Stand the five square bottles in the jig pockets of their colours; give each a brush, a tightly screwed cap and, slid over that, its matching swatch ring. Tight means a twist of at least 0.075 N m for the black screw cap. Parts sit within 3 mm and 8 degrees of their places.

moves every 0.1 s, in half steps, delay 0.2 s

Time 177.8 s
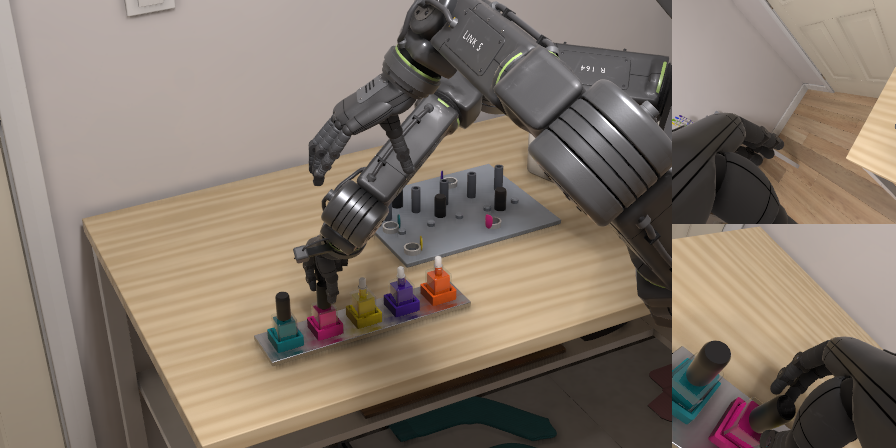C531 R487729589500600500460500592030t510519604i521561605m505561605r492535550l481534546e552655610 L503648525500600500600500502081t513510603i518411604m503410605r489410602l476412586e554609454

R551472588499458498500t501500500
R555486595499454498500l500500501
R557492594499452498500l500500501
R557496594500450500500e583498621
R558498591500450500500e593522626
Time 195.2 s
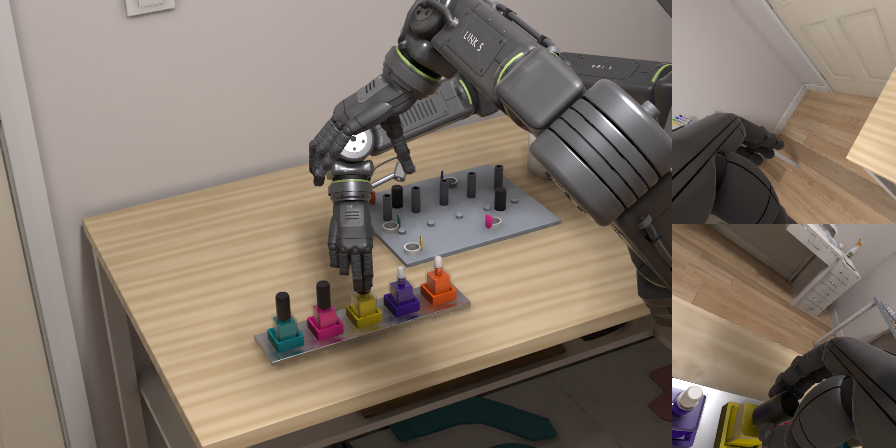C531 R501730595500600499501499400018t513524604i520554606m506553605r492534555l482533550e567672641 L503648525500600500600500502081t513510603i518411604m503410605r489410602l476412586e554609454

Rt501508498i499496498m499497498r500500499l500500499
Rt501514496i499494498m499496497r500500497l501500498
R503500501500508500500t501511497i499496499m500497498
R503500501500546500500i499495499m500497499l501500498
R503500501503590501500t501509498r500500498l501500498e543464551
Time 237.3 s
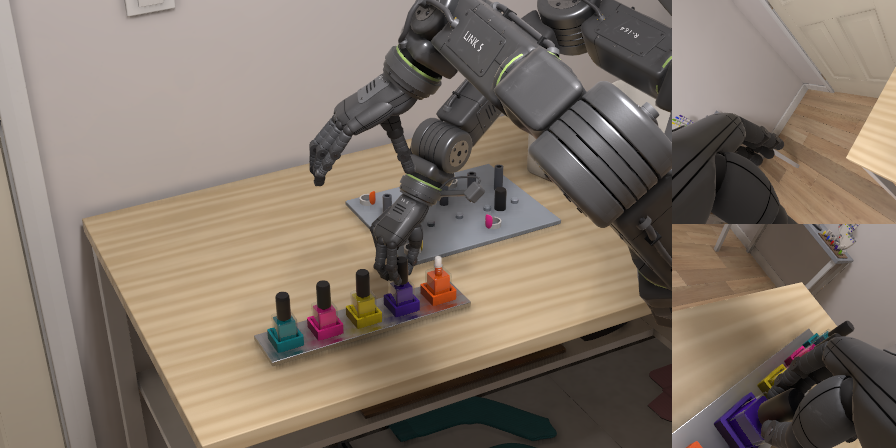C531 R516733602501600501420501441014t511526604i520552605m506552605r492534549l483533544e585654657 L503648525500600500600500502081t513510603i518411604m503410605r489410602l476412586e553609454

R499500503500636504500t504513496m499492497r499501499l500501499e464552480
R498500501500646504500e435530455
R500500500502650503500e409490427
R502502499503650501500e390438392
R502500499503648501500t503512497i499493498m500495498r500501499l500501500e385400361
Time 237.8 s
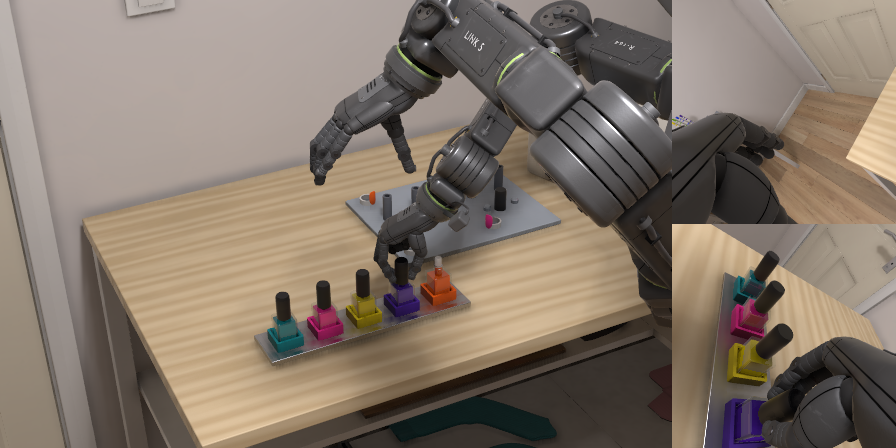C531 R516733602501600499403502524013t511526604i520552605m505552605r491535548l482535543e582663656 L503648525500600500600500502081t513510603i518411604m503410605r489410602l476412586e553609454

R503498501505618501500t501505499i499497499m500498499l500501500e410396367
R501496502t500499500i500501500m501500500r500499500l500499500
R502496503505504501500t500499500m500501500r500499501l500499500e485444455
R502498503502440499500t500499500i500502500m500502500
R504498502500396500500t501498500i500503500m499502500e548484560
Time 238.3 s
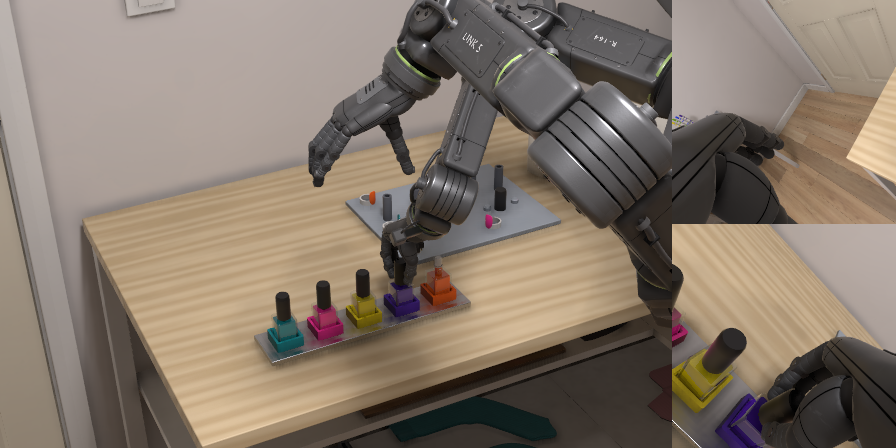C531 R516733601500600500450500586016t511525604i520553606m505553605r492535547l482535543e564648635 L503648525500600500600500502081t513510603i518411604m503410605r489410602l476412586e553609454

R505500501499372498500t501497500i500504500m500503500e574530603
R504498500500364500500t500497500e592560620
R504498502501362502500i500503500m500502500r500500501l501500501e594566609
R503498505499362503500t501500500m500502500r500500502l501499502e587550585
R502500503499362503500r500500503l501498502e564526555
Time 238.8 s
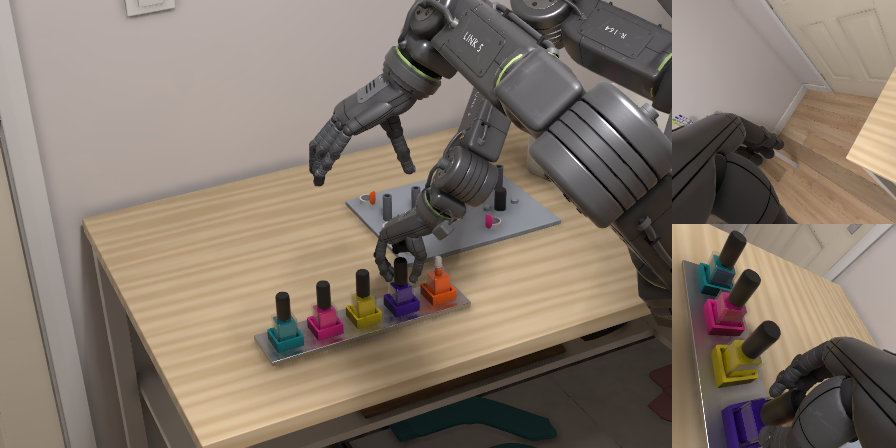C531 R516733601501600500405502531023t511521604i520557606m505556605r492535548l482534543e573648645 L503648525500600500600500502081t513510603i518411604m503410605r489410602l476412586e553609454

R501498502497374502500t501500500r500499503l501498502e531492521
R497496502498394504500r500499504l500500504e507478500
R492494502497410507500m501500500e504502502
R491494501499416505500l500500502e508558514
R496496500498402504500r500500501l500500501e511610522
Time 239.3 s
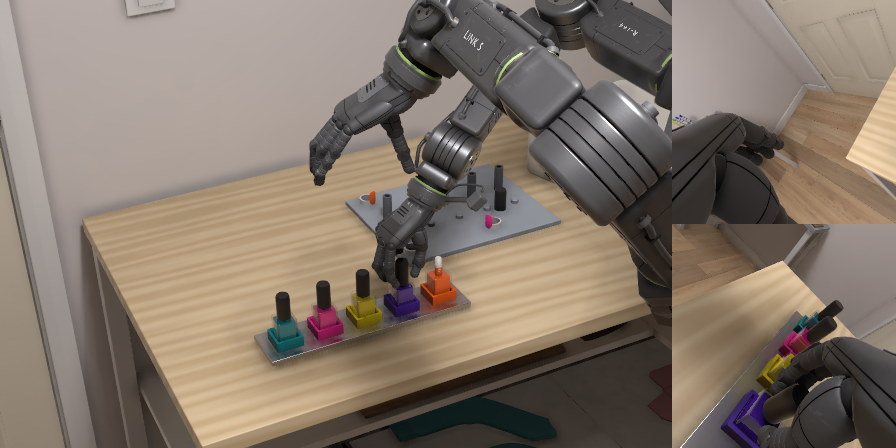C531 R517734602502600501415502447025t512521604i520559606m505558605r492533553l482533547e584651656 L503648525500600500600500502081t513510603i518411604m503410605r489410602l476412586e553609454

R502496499498386501500r500500501l500500501
R504498500496370500500r500500501e469592479
R505496497496374500500r500500501l500500501
R503496493494408501500
R503498493496448500500t500502500i500496500m500497500
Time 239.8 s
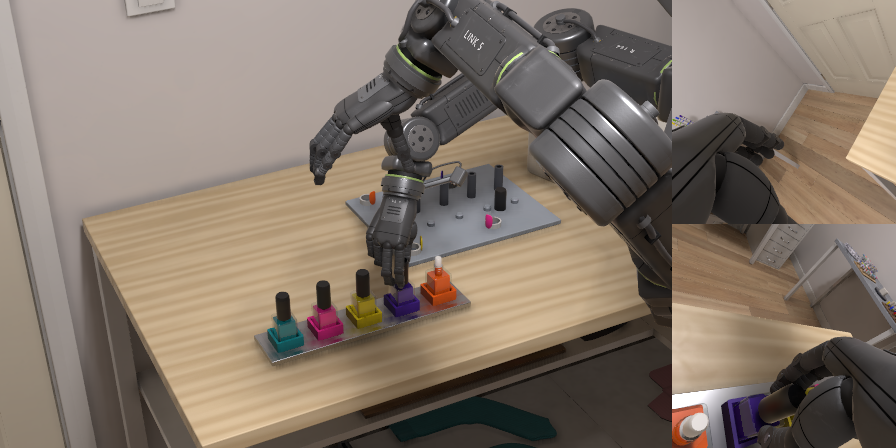C531 R516733602501600502472502404025t512521604i520559606m506558605r492533555l482533549e584667657 L503648525500600500600500502081t513510603i518411604m503410605r489410602l476412586e553609454

R503500498t500504500i500494500m500495500
R503502501
Rt500504500i499494500m500495500
Rt500501500i499499499m500495500
Ri499497499m500499499
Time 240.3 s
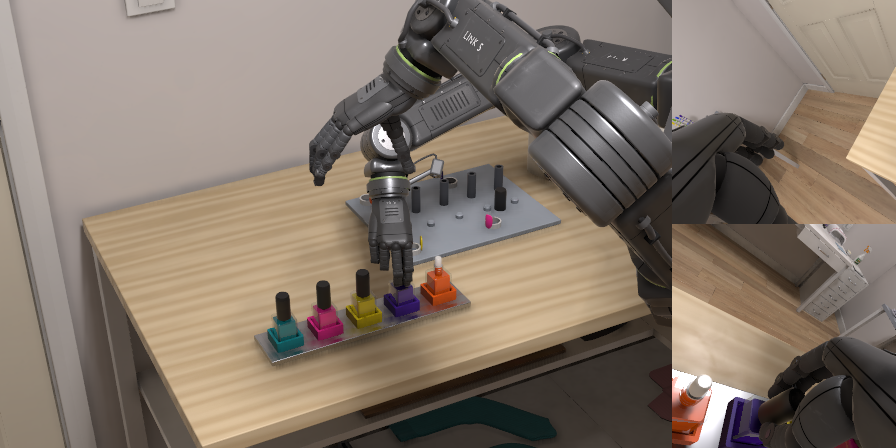C531 R516733602500600499503499400017t512524604i521554606m506554605r492533555l482533550e578671652 L503648525500600500600500502081t513510603i518411604m503410605r489410602l476412586e553609454

Rt501508498i499495498m499498498r500501499l501500499
Rt502514496i499493498m499496497r500500497l501500498
Rt502513496
Ri499493498r500500498l501500498
R503498501500510500500t501511497i499492498m500495499r500500498l500500498
R503500501501546502500t501511497r500500498e521484520
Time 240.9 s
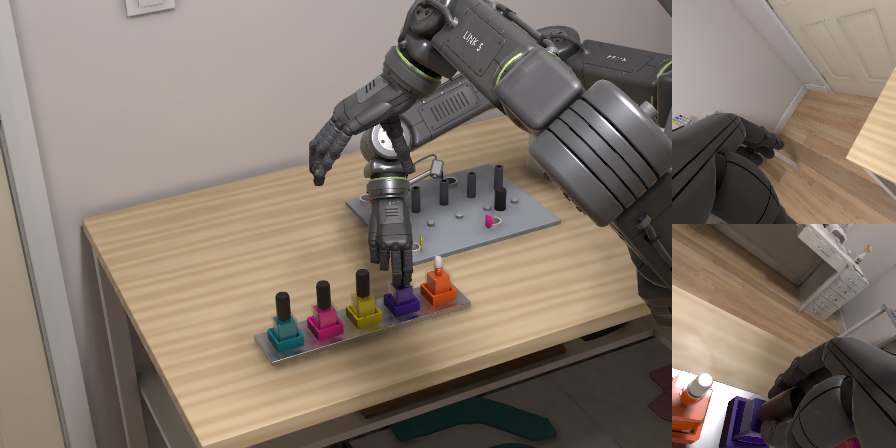C531 R516734602500600499503499400014t512526604i520553605m505552604r492533553l483533548e578671652 L503648525500600500600500502081t513510603i518411604m503410605r489410602l476412586e553609454

R503500501503586501500r500500498l500500498
R503500501501614502500t502513496m500494498r500500498
R504500502500624500500i498491497r500500498l500501498e536428525
R504500502498618501500m500495498r500501498e521424511
R506500499497608502500e518460510
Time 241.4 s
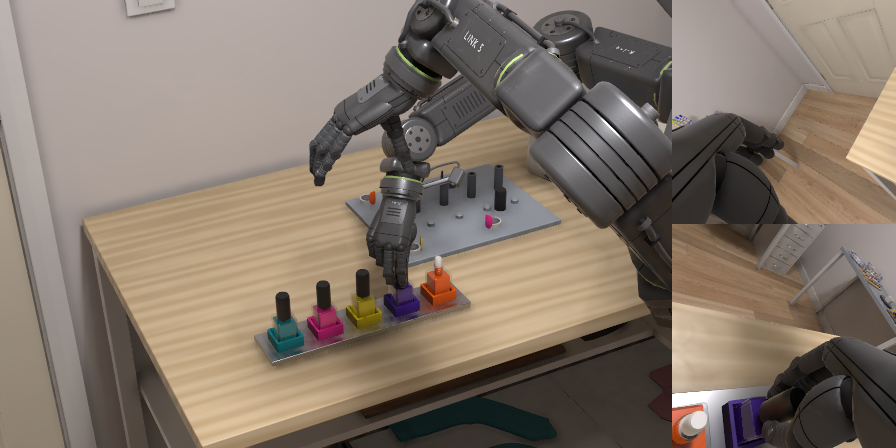C531 R515734602500600502459502409013t511526604i520553606m505551605r492533550l482533545e583667656 L503648525500600500600500502081t513510603i518411604m503410605r489410602l476412586e553609454

R505500497497604502500
R503500498497612502500
R502500499498626504500r499501499l500501499
R500500500500636504500
R500498500500640504500e444534462
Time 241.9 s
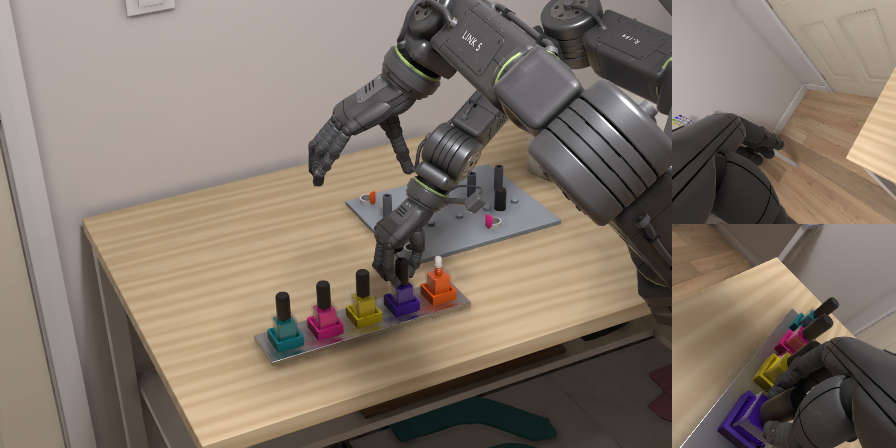C531 R516734602502600501407502463013t511527604i520553605m505552605r492534548l482534544e587661659 L503648525500600500600500502081t513510603i518411604m503410605r489410602l476412586e553609454

R500500500502640503500e414488435 Le498504501
R501500497502640503500e397442411
R502500499504638502500t504512496r500501499e385398376 Le498502501
R503498501505630501500t503509498i499494499m500496499e396388364
R502496503505592501500t501502500i500498500m500499500r500501500e428404385
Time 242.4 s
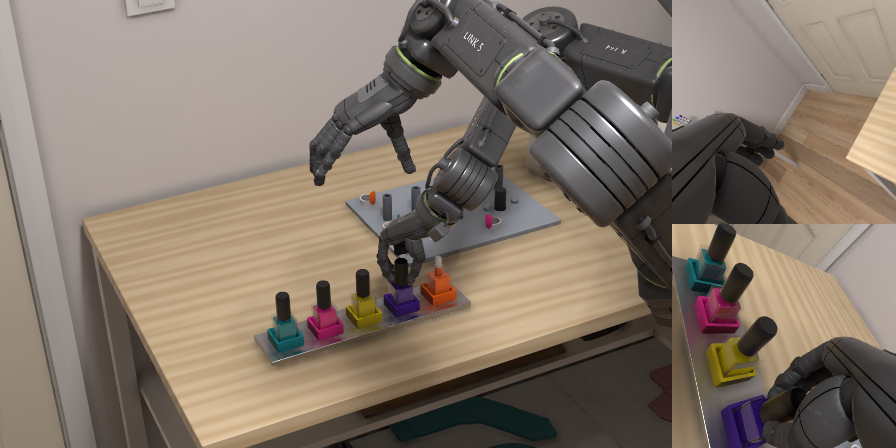C531 R516734601501600498416502554013t510526604i520552605m505551605r491535547l482535543e576664651 L503648525500600500600500502081t513510603i518411604m503410605r489410602l476412586e553609454

R501496502505544501500t500499500i500501500m500501500r500499500e463432427
R502496503503480501500t500499500i500502500m500501500e498450478
R502496503500428500500t501498500i500503500m500502500
R504496502500394500500t501498500i500503500m500503500e550488563
R503498501500380500500t501497500i500503500e569522594
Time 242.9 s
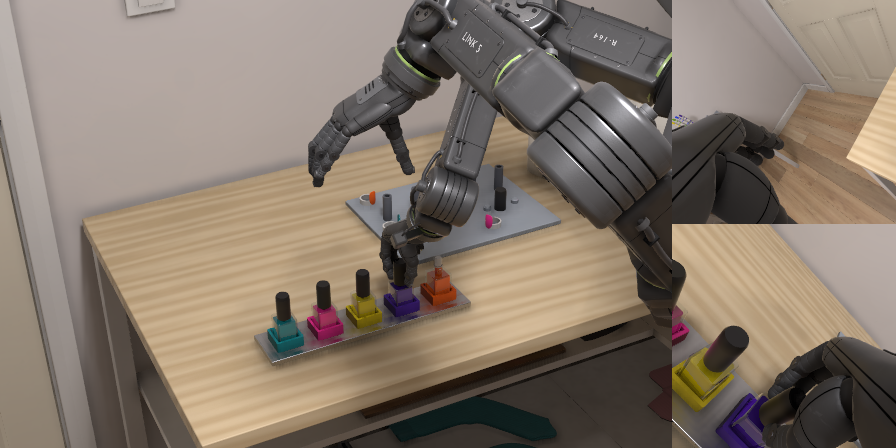C531 R516734602500600500443500582017t510524604i520554606m505553605r491535547l482535543e563646633 L503648525500600500600500502081t513510603i518411604m503410605r489410602l476412586e553609454

R503498501500376500500e582554607
R503498501500374500500t501499500m500502500r500500503l500499503e590566607
R502496503499374503500t501499500m500502500r500499503e585554586
R502496503499378503500r500499506l500498505e571536562
R501496502499386503500e545518536
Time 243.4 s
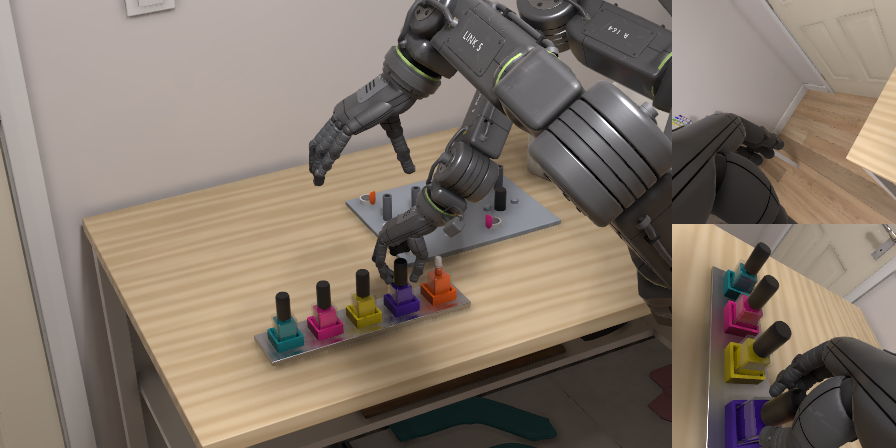C531 R516734601502600500401502514023t511521604i520558606m505556605r491535549l482534544e576650649 L503648525500600500600500502081t513510603i518411604m503410605r489410602l476412586e553609454

R500496500497398502500m500501500l500500502e520500514
R497494499498416504500r500500502l501500501
R496494500496446505500r500500502l501500501
Rt501503500i499494499m500496500l501500502
Rt501504500
